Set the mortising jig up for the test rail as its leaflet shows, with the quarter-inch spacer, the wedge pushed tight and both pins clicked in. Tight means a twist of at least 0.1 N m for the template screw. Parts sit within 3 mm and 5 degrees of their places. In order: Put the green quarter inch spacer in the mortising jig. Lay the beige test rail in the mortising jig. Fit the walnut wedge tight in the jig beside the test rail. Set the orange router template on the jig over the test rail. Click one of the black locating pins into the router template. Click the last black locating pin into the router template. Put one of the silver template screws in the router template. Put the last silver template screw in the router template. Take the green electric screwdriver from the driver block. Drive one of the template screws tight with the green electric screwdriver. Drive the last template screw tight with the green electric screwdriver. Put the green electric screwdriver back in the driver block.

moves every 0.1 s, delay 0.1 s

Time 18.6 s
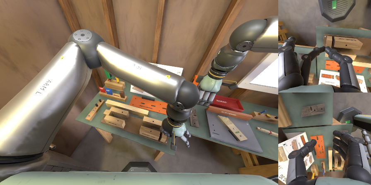C547 R579594332499600501469501405046t500468645i523531646m500531646r477531646e622505278 L539621293510599498405510531000t500509643i523418643m500497645r477412641e464527320

Lm500512492r500503502
Lm500512493
Lt500494496m500511493r500501500
Lt500496498i500503502m500507496r500501501
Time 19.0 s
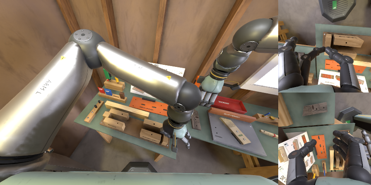C548 R580594329499600500469500405046t500468645i523531646m500531646r477531646e624505271 L539621289511599497406511531000t500509642i523422645m500497644r477415642e466527314

Lt500503500i500506503m500498501r500503502
Lt500504501i500498499m500496502r500500499
Li500492496r500493495
Lt500501500i500487494m500499500r500490493
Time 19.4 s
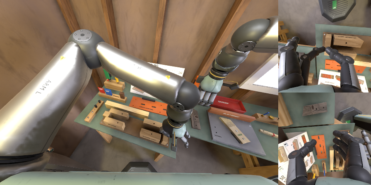C548 R580595330499600500469500405046t500468645i523531646m500531646r477531646e624505271 L539621290511599496406511531000t500512642i523425647m500495645r477417644e466527314

Lt500494498i500490495m500509496r500496497
Lt500489496i500497499m500516492r500502501
Lt500488496i500503501m500516492r500506504
Lt500495499i500507504m500507497r500507504
